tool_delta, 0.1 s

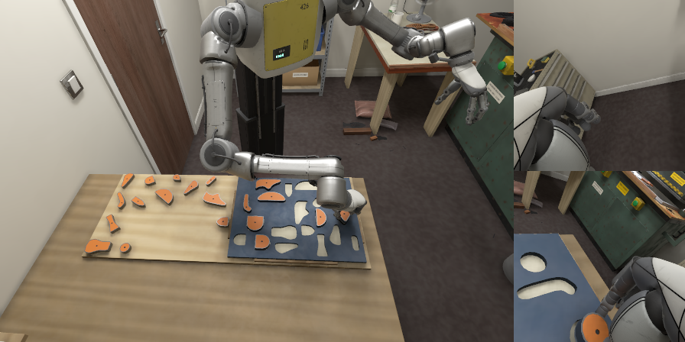R 258 804 493, 0 100 0, 89 0 46, 22, tips 14 24 134, 16 75 135, 7 48 68, -11 47 60. L 622 575 732, 0 100 0, -51 0 86, 104, tips 9 10 133, 25 -112 135, 6 -113 135, -11 -113 131. Base. Camera 1737, -4 75 65, 100 6 0

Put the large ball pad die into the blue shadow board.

R500500506500500500485t498509498i502492499m500500501r500500500 L500500500500500500500
